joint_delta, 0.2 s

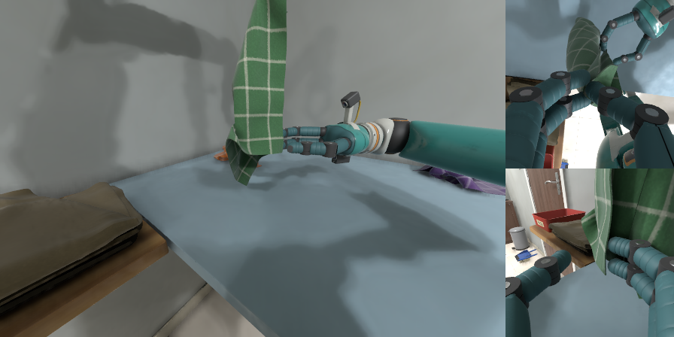R joints 67 33 -34 65 138 -85 2, 488 5 103, -42 91 0, 91 42 0, 35, tips 0 -27 146, 12 25 147, -12 25 147. L joints 135 44 -78 70 -66 105 -53, 522 54 329, 0 -1 -100, -36 -93 1, 0, tips 0 5 144, 12 -8 147, -12 -5 145. Torso joints 423. Base. Head 10 22. Camera 193 16 173, 91 16 -38, 17 -98 0

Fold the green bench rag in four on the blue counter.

R501497499499499502500491t500505500i500495500m500495500 Lt500474483i500523487m500518490 B500500500
